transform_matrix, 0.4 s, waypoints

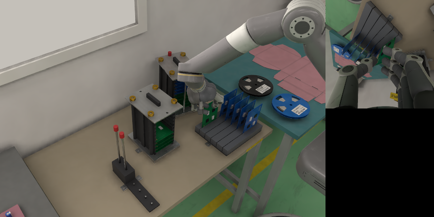R 581 111 967, 5 -53 -85, 79 54 -29, 11, tips 0 -18 176, 30 16 177, 0 16 178, -30 15 178. Base. Camera -55 920 1826, 57 -49 -66, -64 -77 1
matrix: -0.611 0.791 0.045 0.581 0.656 0.537 -0.530 0.111 -0.443 -0.294 -0.847 0.967; gripper: 0.011; thumb: 0.000 -0.018 0.176; index: 0.030 0.016 0.177; middle: 0.000 0.016 0.178; ring: -0.030 0.015 0.178
base: 0.000 0.000 0.000

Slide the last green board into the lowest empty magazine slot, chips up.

matrix: -0.208 0.978 -0.031 0.600 0.963 0.199 -0.182 0.068 -0.172 -0.068 -0.983 0.973; gripper: 0.010; index: 0.030 0.015 0.177; middle: 0.000 0.015 0.178
